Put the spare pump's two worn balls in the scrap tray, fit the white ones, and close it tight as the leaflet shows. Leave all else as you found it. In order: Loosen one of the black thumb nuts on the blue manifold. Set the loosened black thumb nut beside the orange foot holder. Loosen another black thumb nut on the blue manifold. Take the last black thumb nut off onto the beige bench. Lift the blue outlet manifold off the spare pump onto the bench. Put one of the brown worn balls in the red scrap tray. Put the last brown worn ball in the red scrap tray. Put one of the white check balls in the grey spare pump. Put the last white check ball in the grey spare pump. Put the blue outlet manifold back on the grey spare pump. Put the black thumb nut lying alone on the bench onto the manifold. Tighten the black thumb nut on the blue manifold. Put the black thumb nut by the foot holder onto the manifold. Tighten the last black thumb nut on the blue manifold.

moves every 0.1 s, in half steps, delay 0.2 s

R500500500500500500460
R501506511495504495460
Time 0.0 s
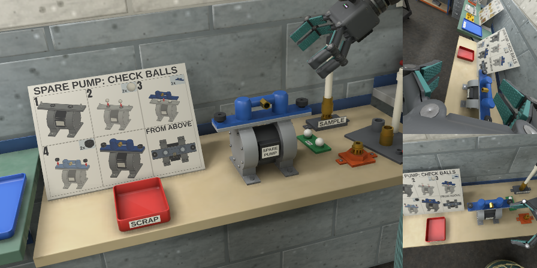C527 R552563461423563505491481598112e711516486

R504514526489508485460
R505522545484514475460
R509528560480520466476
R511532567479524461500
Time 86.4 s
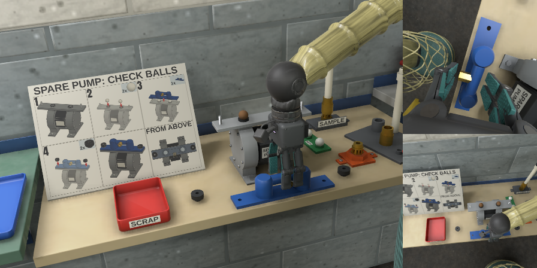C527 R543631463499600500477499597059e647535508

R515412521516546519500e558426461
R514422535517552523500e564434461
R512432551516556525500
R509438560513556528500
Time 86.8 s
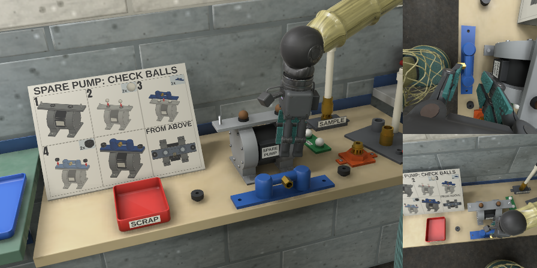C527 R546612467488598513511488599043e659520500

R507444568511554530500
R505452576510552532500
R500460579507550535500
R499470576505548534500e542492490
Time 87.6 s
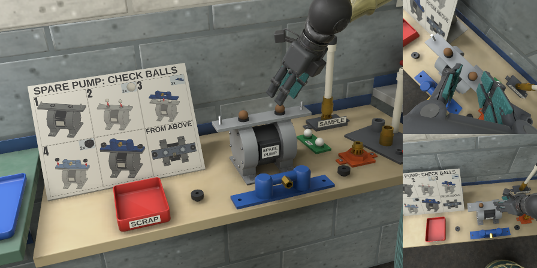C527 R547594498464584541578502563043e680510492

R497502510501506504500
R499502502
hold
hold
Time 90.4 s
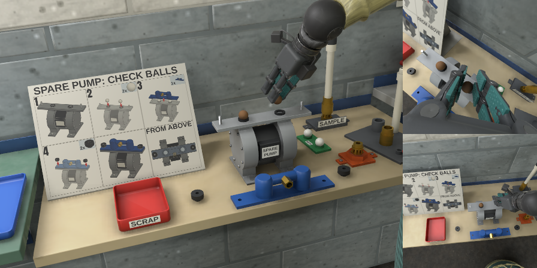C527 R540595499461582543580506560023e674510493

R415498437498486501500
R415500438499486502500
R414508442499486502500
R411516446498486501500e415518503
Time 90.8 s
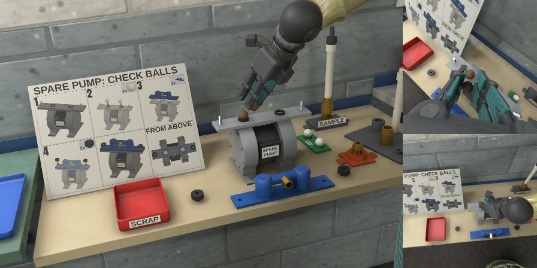C527 R522595486458582538574507567023e656509491

R409524452498486501500
R410532458499486504500
R409536460499484504500
R411542462499484504500
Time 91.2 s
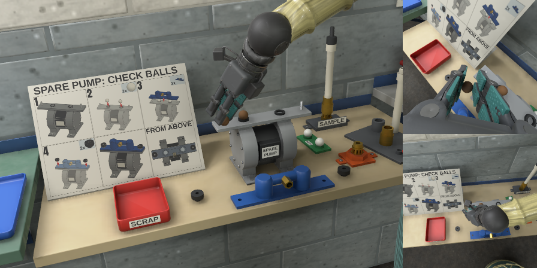C527 R502600476454582533567508574023e636513491

R411546469499486504500
R412548471501486504500
R412550473501486504500
R413554475501486504500
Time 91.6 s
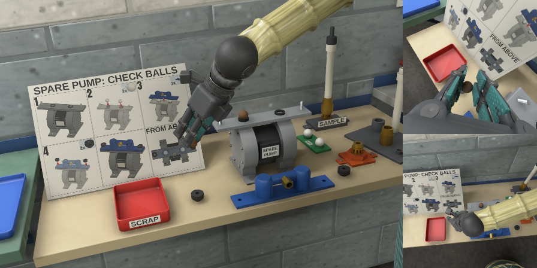C527 R483609468449582527558509581023e617521490

R413556477499486504500
R414554480501486504500
R422552482501488504500
R432546482501490504500
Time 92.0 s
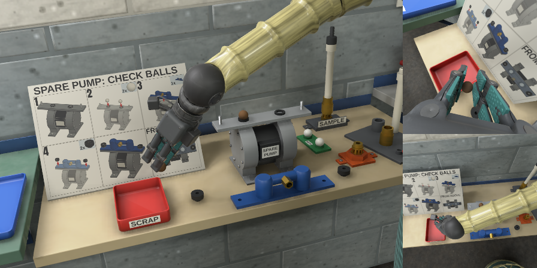C527 R464621463445581522549510586023e600533488

R450532487501492504500
R467520493501494502500
R484508498
R496504499
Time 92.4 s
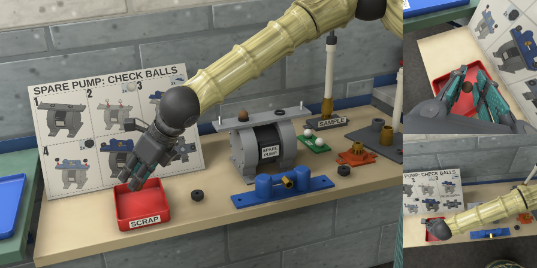C527 R452629460443580519544510589023e590541486

hold
hold
hold
R494516507
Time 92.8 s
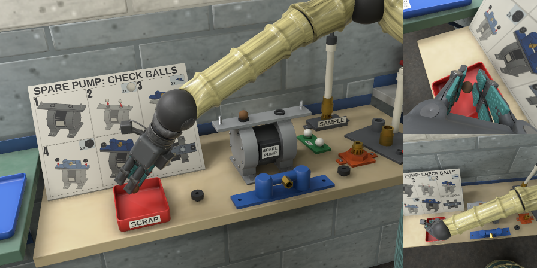C527 R451629460443580519543510590023e590542486

R487530511
R489538512
R494534507
R499530502
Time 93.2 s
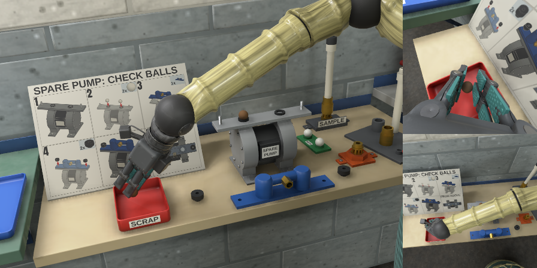C527 R449635462443580519543510590023e588545486

R500526500500500500512
R501516498
hold
hold
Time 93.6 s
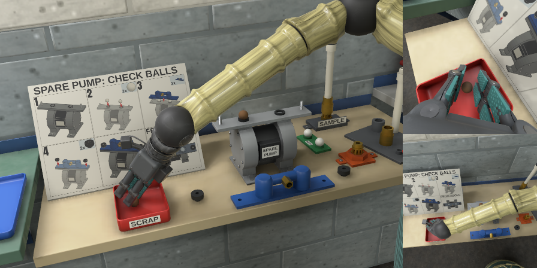C527 R449640462443580519543510590035e587548486

hold
hold
hold
R500474500
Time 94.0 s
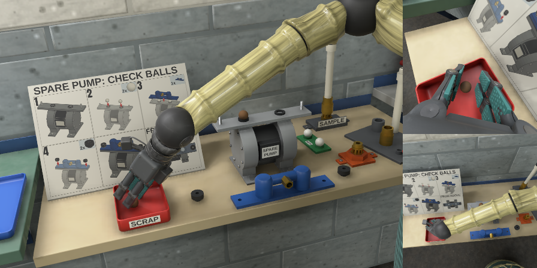C527 R449640462443580519543510590035e587548486

R502448501500500500509
R518426509500504500500
R539416518501508498500
R557418527501512498500
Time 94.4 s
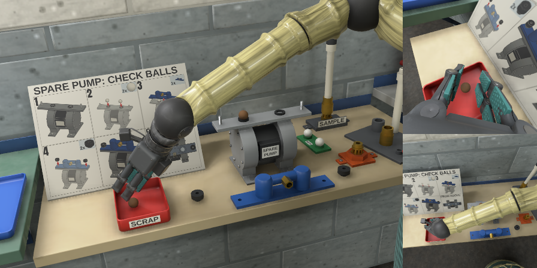C527 R451631463443580519544510589044e590543486

R570428533499516498500
R577434537499516496500e570438508
R579436539501516496500
R579436537501518496500
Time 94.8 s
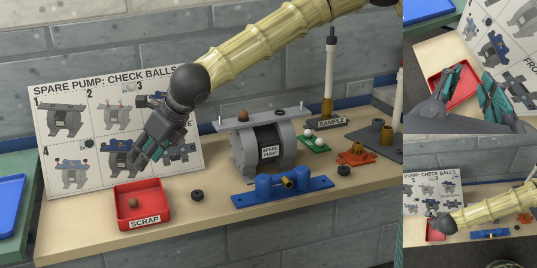C527 R465614469446581525554510584044e604530489

R581438538501518496500
R583442538501518498500
R587448539501518498500
R590458542501518498500
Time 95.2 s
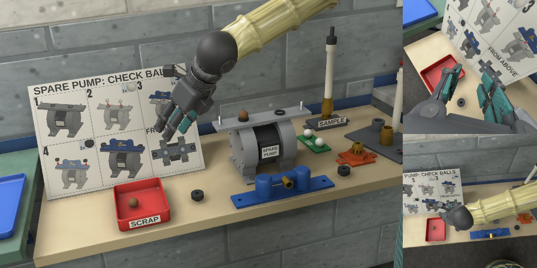C527 R483601477451581532564509576044e620519489

R592466545501518498500
R596478546503520497500
R598486546502520499500
R592498543502518499500
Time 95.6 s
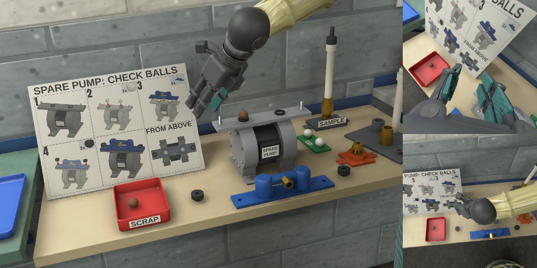C527 R503593486456581539574507567044e638511490

R581506540502514499500
R559508528502510499500
R539508518501508498500
R518506509
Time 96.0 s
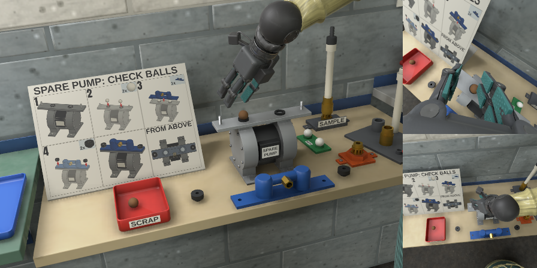C527 R520594494460580545580507559044e653508490

R507502504500502500500
hold
hold
hold
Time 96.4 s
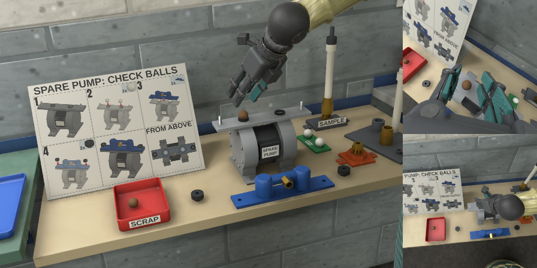C527 R522594495461580545581507558044e655508490

hold
R497514505
R494528509
R494534509
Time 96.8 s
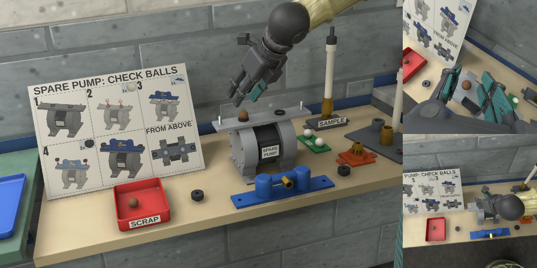C527 R522595495461580546581507558044e654508491

R497532503
R500526500
R500520500
R498512499
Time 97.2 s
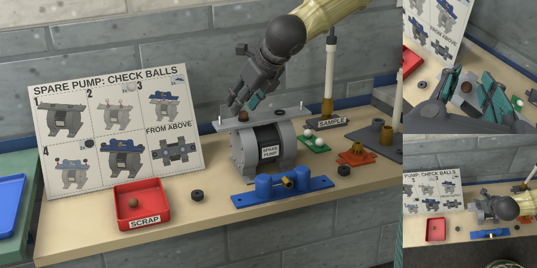C527 R521602497461580545581507558044e652511493

hold
hold
R502500501500500500470
hold
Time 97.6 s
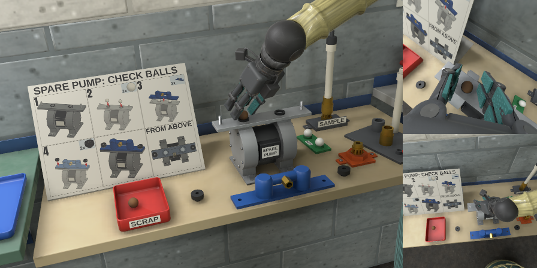C527 R521604497461580546581507558044e651512493

R500500500
hold
hold
hold
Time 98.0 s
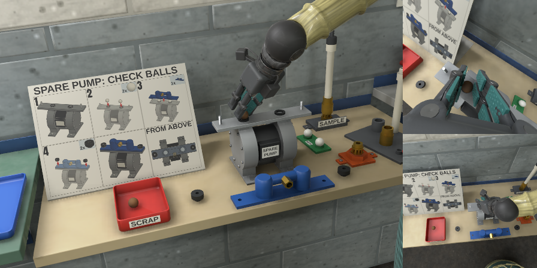C527 R521604497461580545581507558023e651512493

R499474498
R494454492500498500500
R477458476501492498500
R458478456501486498500
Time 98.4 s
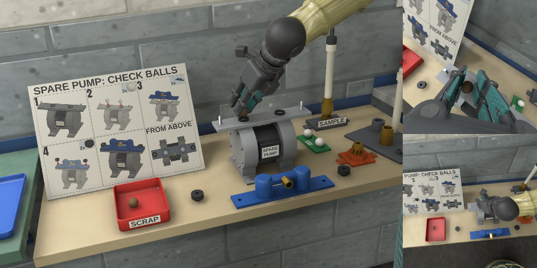C527 R521599496461580545581507558023e652510492

R437496440499482496500
R426510429499478496500
R419524429501474498500
R416536435500472500500
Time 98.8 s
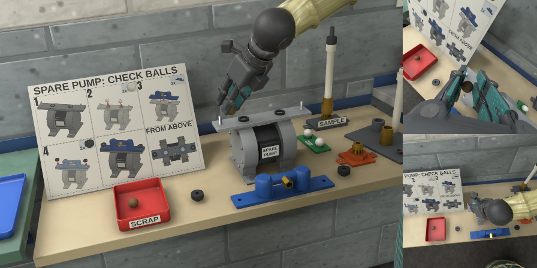C527 R508597484458582540573504568023e641509489

R416546443500472500500
R416552449502472501500
R417556454502474501500
R418558458501474502500
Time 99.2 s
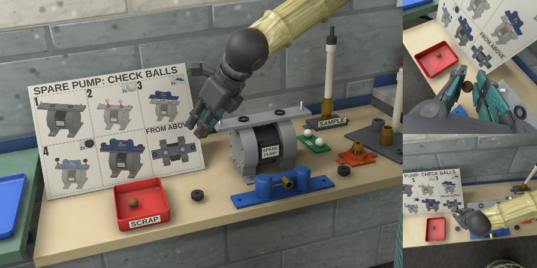C527 R490606471452582531558503582023e623517489

R417562460503474503500
R419562462503474503500
R424560466503476503500
R431554472503478503500
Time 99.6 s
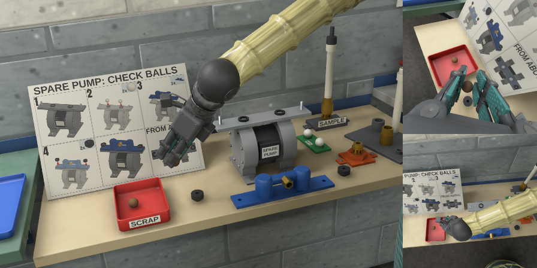C527 R472620462447581523541501591023e606528488

R450540479501484504500
R469524486501490504500
R485510494
hold
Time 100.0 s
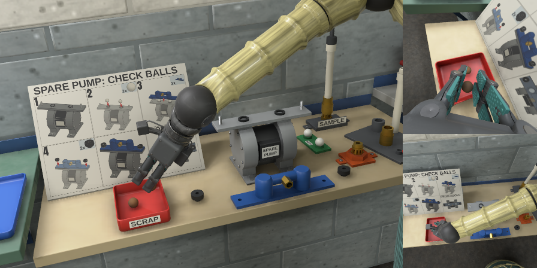C527 R460629457443580518529500596023e596537487

R499502502
hold
R500500500
hold
